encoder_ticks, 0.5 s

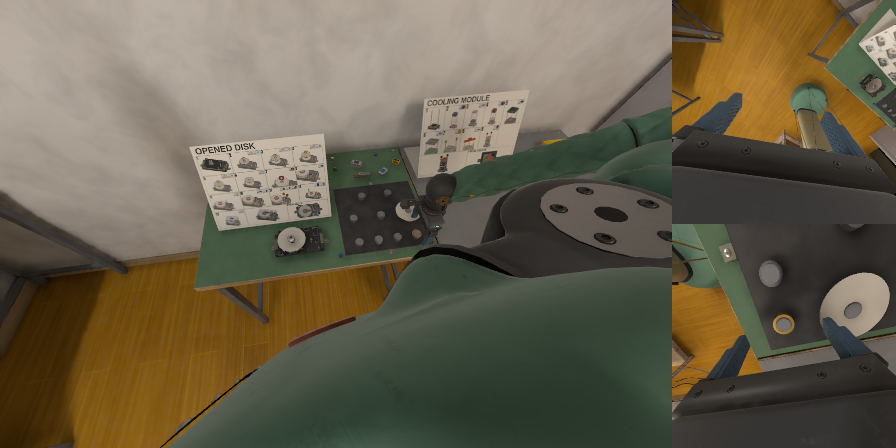R joints 71 96 -120 133 -127 55 -19, 330 -512 51, 0 0 -100, 92 -39 0, 103. L joints 159 77 -134 117 113 -106 38, 548 498 642, 0 0 -100, 0 -100 0, 110. Torso joints 870. Base. Head -32 58. Camera 116 -36 770, 45 -28 -85, -52 -85 0
2858,3145,681,3559,606,2670,1830,103,3862,2926,526,3385,3333,844,2480,110,870,0,0,2048,1689,2705

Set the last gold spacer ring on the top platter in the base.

2856,3141,680,3557,603,2667,1834,63,3862,2927,526,3385,3333,844,2480,110,870,0,0,2048,1691,2704
